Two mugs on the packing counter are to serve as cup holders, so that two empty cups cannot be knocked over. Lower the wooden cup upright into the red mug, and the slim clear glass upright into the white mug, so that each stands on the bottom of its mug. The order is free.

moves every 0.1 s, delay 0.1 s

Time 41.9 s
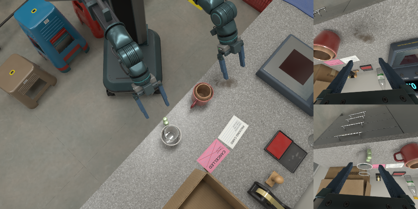C573 R502703304534577446585500553080e468655359 L580705345537580452579500561079e542655395

hold
hold
hold
hold
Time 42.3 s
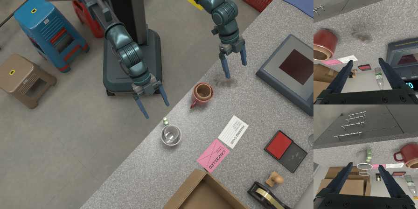C573 R502703304534577446585500553080e468655359 L582705346538579452579499562079e543655396

hold
hold
hold
hold
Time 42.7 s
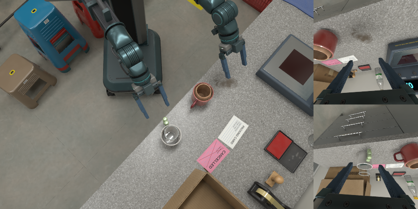C573 R502703304534577446585500553080e468655359 L582705346538579453579499562079e543655396

hold
hold
hold
hold
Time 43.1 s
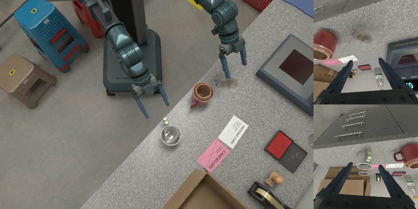C573 R502703304534577446585500553080e468655359 L582705346538579453579499562079e543655396

done
